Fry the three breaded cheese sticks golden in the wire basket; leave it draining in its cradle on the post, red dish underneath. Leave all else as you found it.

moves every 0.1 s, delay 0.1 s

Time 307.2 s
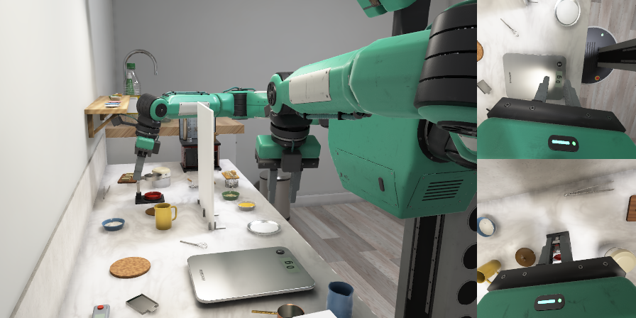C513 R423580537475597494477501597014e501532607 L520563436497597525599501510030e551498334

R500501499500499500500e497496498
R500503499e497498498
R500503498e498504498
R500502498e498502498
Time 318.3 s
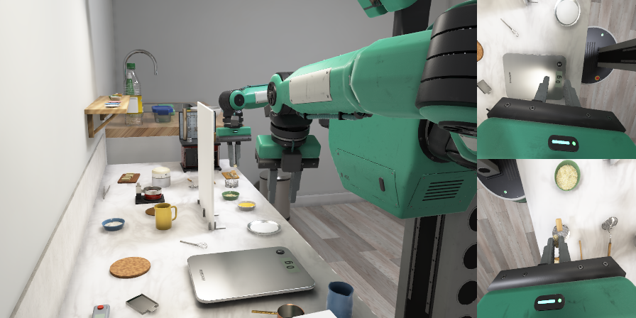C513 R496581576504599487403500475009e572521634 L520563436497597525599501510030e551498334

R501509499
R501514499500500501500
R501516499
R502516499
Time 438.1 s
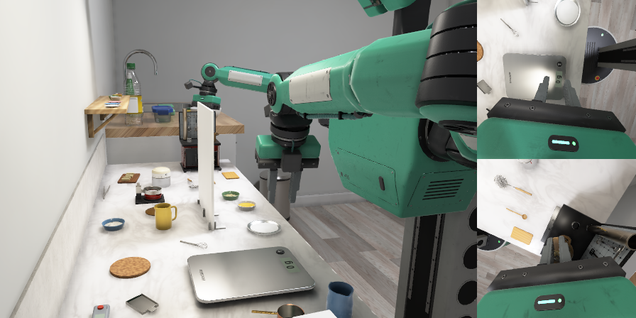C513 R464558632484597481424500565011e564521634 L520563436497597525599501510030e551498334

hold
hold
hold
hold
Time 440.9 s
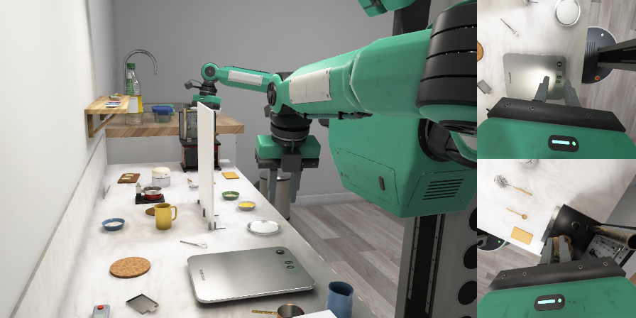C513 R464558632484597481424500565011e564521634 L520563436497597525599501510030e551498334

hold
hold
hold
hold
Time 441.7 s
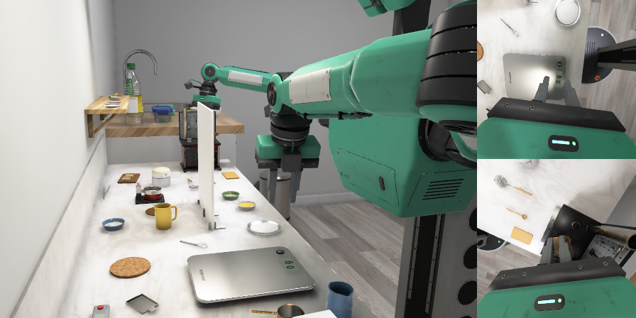C513 R464558632484597481424500565011e564521634 L520563436497597525599501510030e551498334

hold
hold
hold
hold
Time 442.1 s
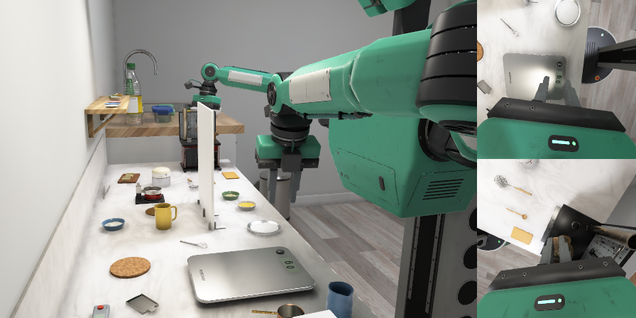C513 R464558632484597481424500565011e564521634 L520563436497597525599501510030e551498334

hold
hold
hold
hold
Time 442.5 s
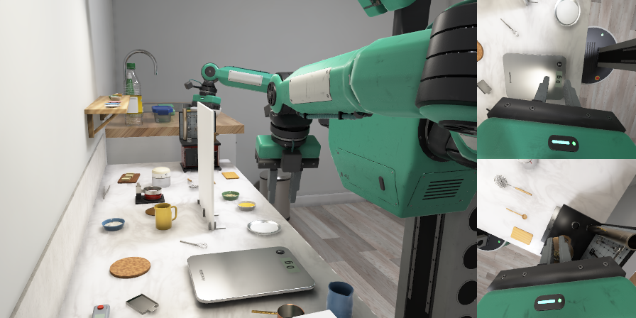C513 R464558632484597481424500565011e564521634 L520563436497597525599501510030e551498334

hold
hold
hold
hold
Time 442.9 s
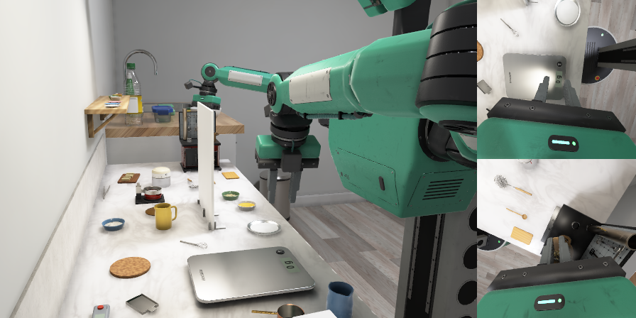C513 R464558632484597481424500565011e564521634 L520563436497597525599501510030e551498334

hold
hold
hold
hold
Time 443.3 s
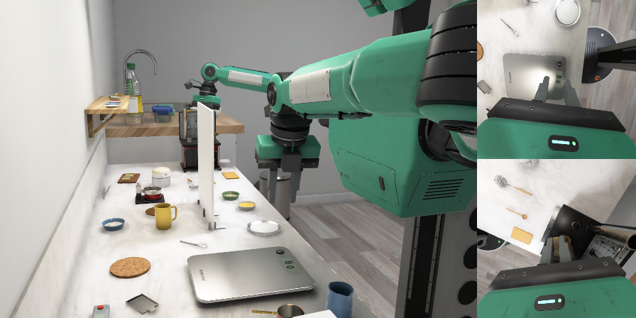C513 R464558632484597481424500565011e564521634 L520563436497597525599501510030e551498334

hold
hold
hold
hold
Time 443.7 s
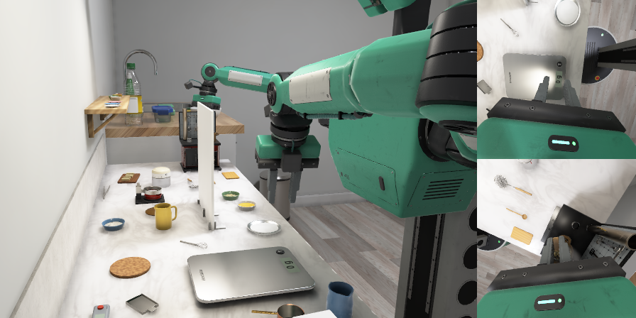C513 R464558632484597481424500565011e564521634 L520563436497597525599501510030e551498334

hold
hold
hold
hold
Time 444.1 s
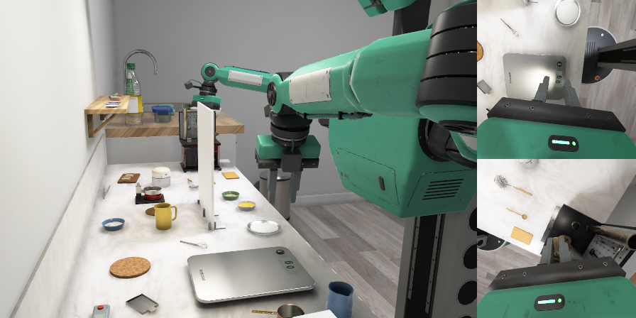C513 R464558632484597481424500565011e564521634 L520563436497597525599501510030e551498334

hold
hold
hold
hold
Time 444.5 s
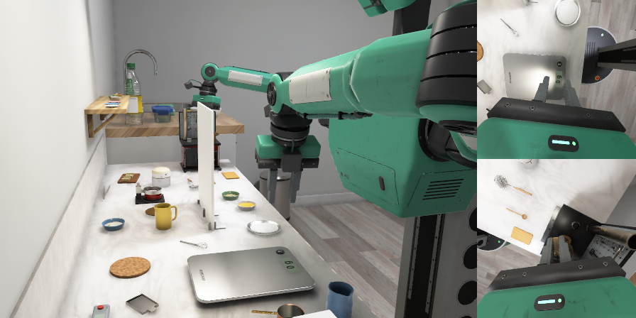C513 R464558632484597481424500565011e564521634 L520563436497597525599501510030e551498334

hold
hold
hold
hold
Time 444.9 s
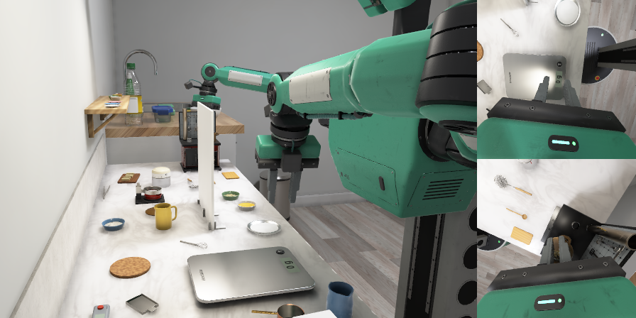C513 R464558632484597481424500565011e564521634 L520563436497597525599501510030e551498334

hold
hold
hold
hold
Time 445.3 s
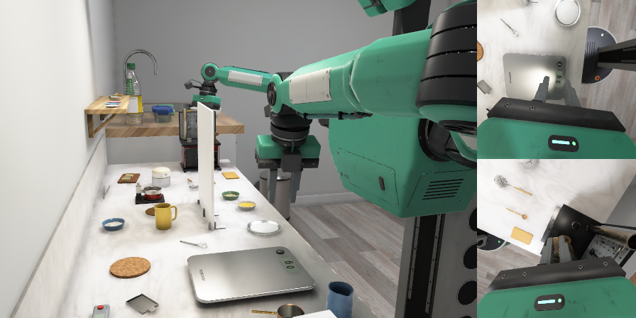C513 R464558632484597481424500565011e564521634 L520563436497597525599501510030e551498334

hold
hold
hold
hold
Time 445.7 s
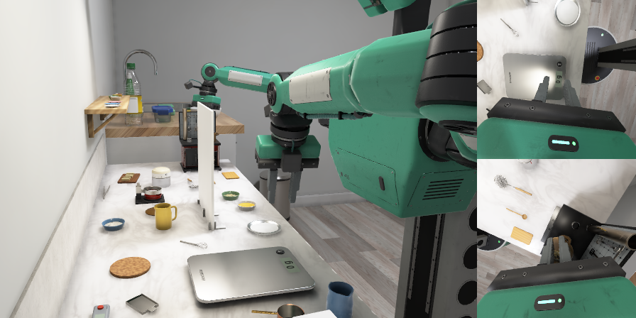C513 R464558632484597481424500565011e564521634 L520563436497597525599501510030e551498334

hold
hold
hold
hold
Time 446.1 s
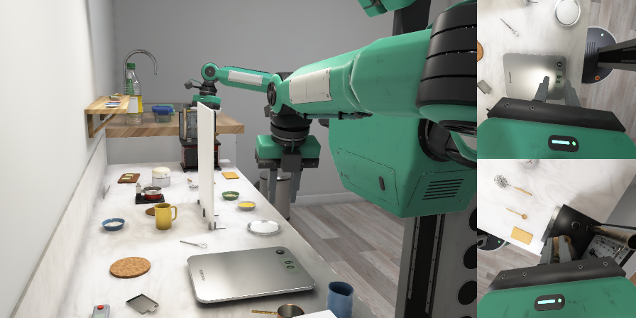C513 R464558632484597481424500565011e564521634 L520563436497597525599501510030e551498334

hold
hold
hold
hold
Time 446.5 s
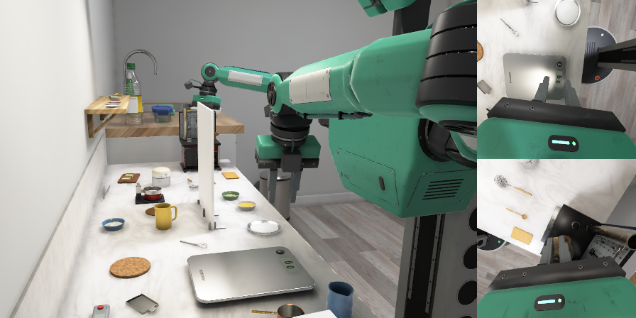C513 R464558632484597481424500565011e564521634 L520563436497597525599501510030e551498334

hold
hold
hold
hold
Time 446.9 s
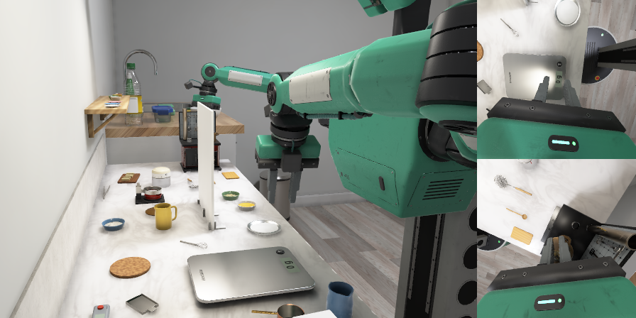C513 R464558632484597481424500565011e564521634 L520563436497597525599501510030e551498334

hold
hold
hold
hold
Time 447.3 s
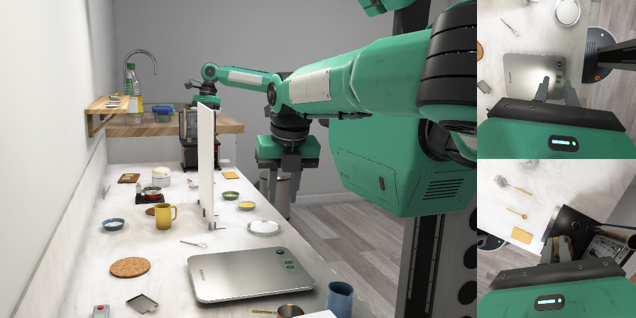C513 R464558632484597481424500565011e564521634 L520563436497597525599501510030e551498334

hold
hold
hold
hold
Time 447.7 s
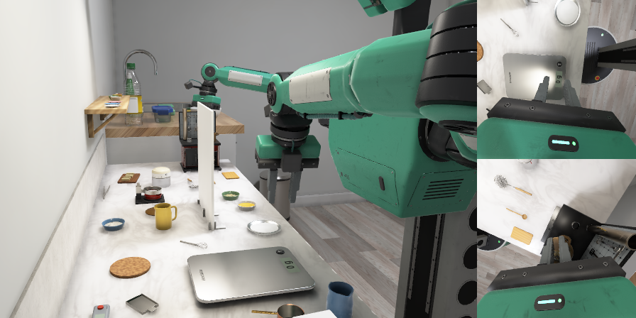C513 R464558632484597481424500565011e564521634 L520563436497597525599501510030e551498334

hold
hold
hold
hold
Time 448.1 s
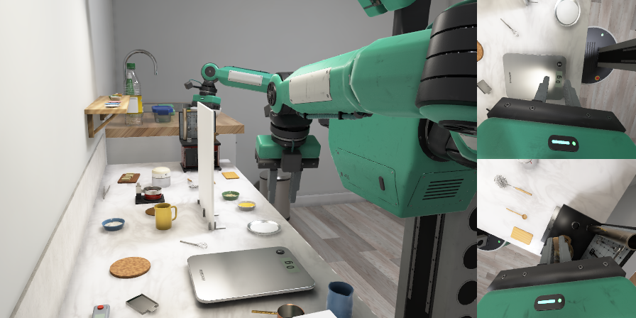C513 R464558632484597481424500565011e564521634 L520563436497597525599501510030e551498334

hold
hold
hold
hold
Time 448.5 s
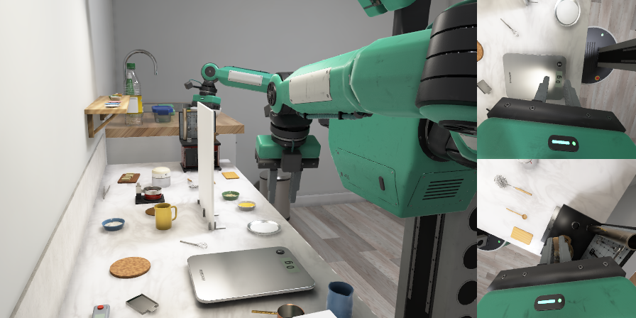C513 R464558632484597481424500565011e564521634 L520563436497597525599501510030e551498334

hold
hold
hold
hold
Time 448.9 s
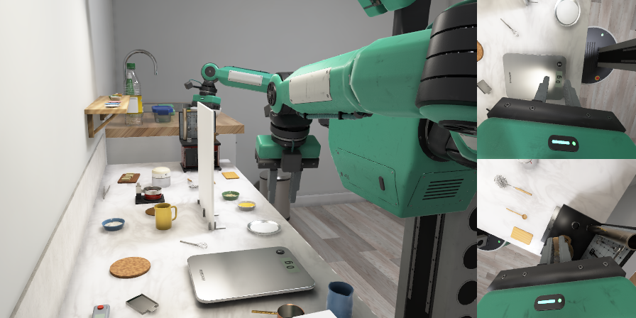C513 R464558632484597481424500565011e564521634 L520563436497597525599501510030e551498334

hold
hold
hold
hold
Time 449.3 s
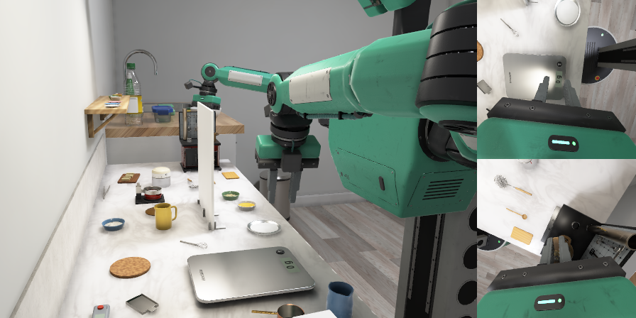C513 R464558632484597481424500565011e564521634 L520563436497597525599501510030e551498334

hold
hold
hold
hold
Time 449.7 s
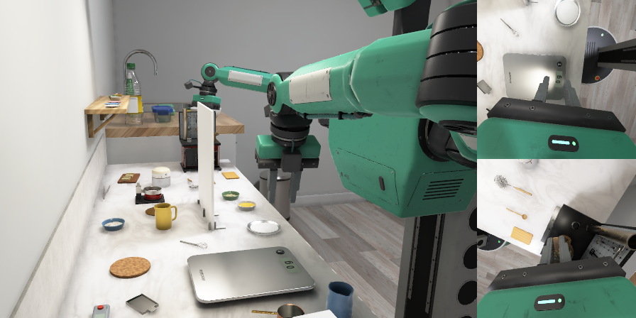C513 R464558632484597481424500565011e564521634 L520563436497597525599501510030e551498334

hold
hold
hold
hold
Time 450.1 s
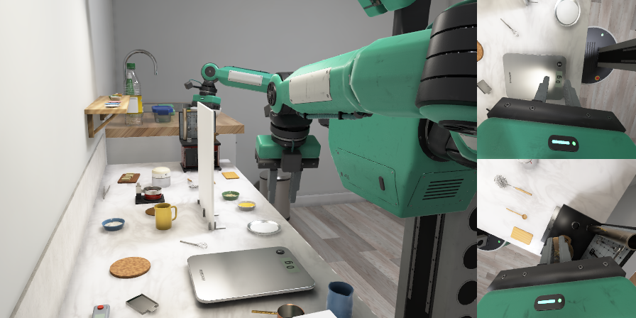C513 R464558632484597481424500565011e564521634 L520563436497597525599501510030e551498334

hold
hold
hold
hold
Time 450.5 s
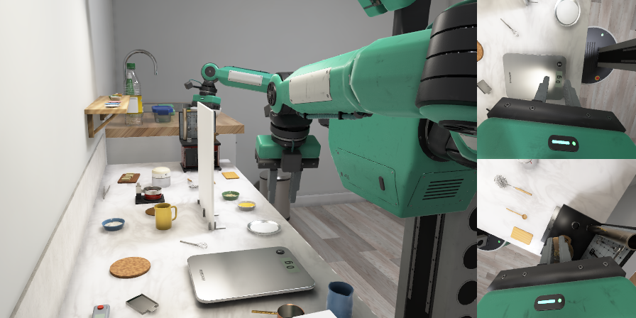C513 R464558632484597481424500565011e564521634 L520563436497597525599501510030e551498334

hold
hold
hold
hold
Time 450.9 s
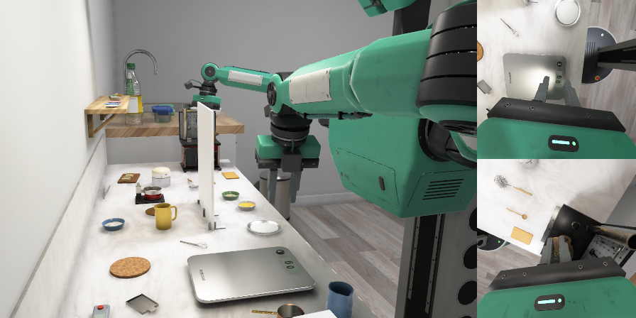C513 R464558632484597481424500565011e564521634 L520563436497597525599501510030e551498334

hold
hold
hold
hold
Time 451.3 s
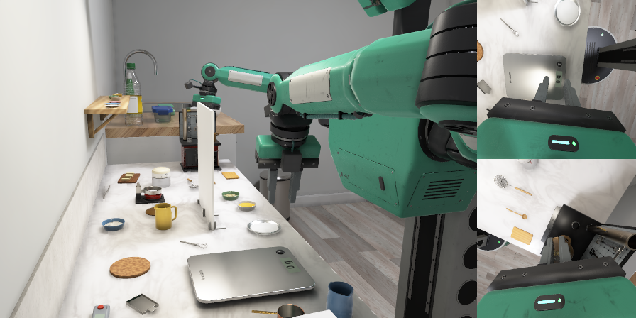C513 R464558632484597481424500565011e564521634 L520563436497597525599501510030e551498334

hold
hold
hold
hold
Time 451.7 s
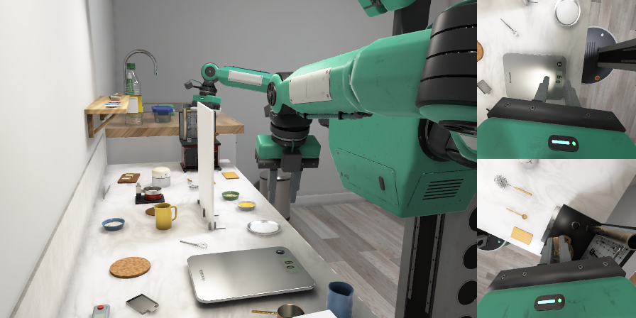C513 R464558632484597481424500565011e564521634 L520563436497597525599501510030e551498334

hold
hold
hold
hold
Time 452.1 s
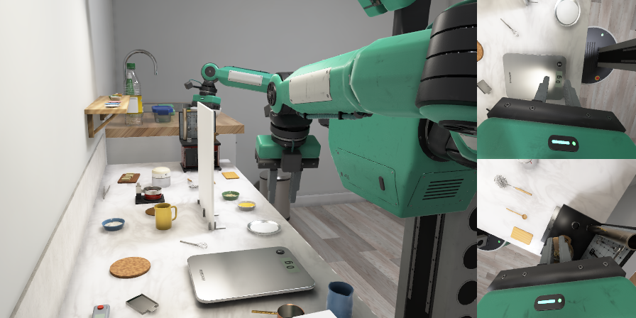C513 R464558632484597481424500565011e564521634 L520563436497597525599501510030e551498334

hold
hold
hold
hold
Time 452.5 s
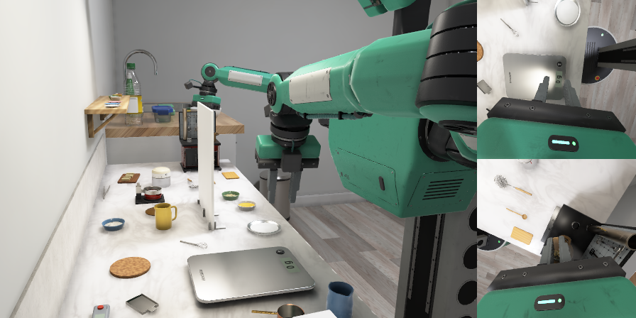C513 R464558632484597481424500565011e564521634 L520563436497597525599501510030e551498334

hold
hold
hold
hold
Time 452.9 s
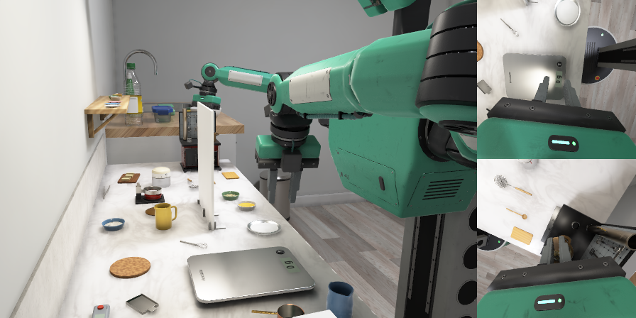C513 R464558632484597481424500565011e564521634 L520563436497597525599501510030e551498334

hold
hold
hold
hold
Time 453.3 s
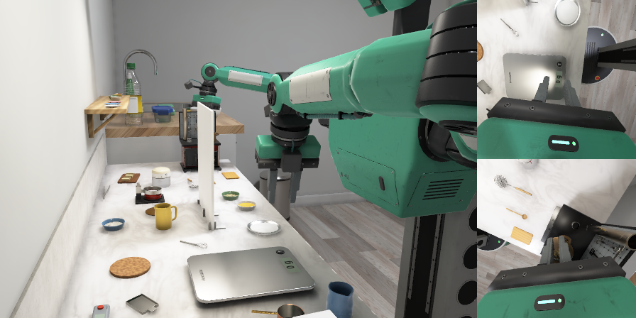C513 R464558632484597481424500565011e564521634 L520563436497597525599501510030e551498334

hold
hold
hold
hold
